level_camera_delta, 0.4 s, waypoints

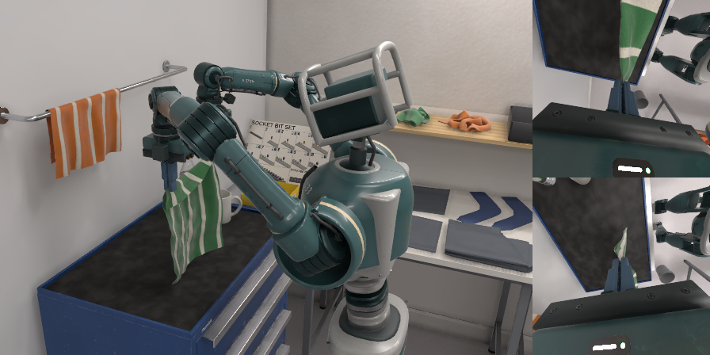R -141 486 1383, 0 100 0, 92 0 -38, 2. L -220 506 1194, 1 100 0, 93 -1 -37, 3. Base. Camera 973, 1 37 93, 100 -2 0

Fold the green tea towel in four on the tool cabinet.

R512509496500499500498 L511509494499501500503 B500500500
